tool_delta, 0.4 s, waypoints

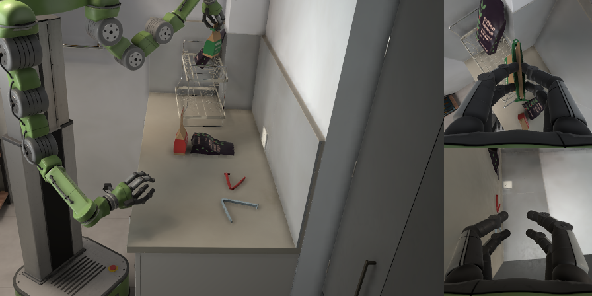R -188 954 1390, 69 -4 72, 0 -100 -5, 30, tips 18 -23 146, 18 23 147, -18 22 146, -18 -22 146. L 18 573 2218, 23 87 44, 88 1 -47, 0, tips 19 10 147, 18 -5 148, -18 -10 140, -18 19 145. Base. Camera 1086, 4 49 87, 100 -9 0

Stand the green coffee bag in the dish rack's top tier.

R500500500500500500501t500500500i500501500m500500500r500499500 L509470511505500491500t500493497i500508497m500512494r500488495 B500500500
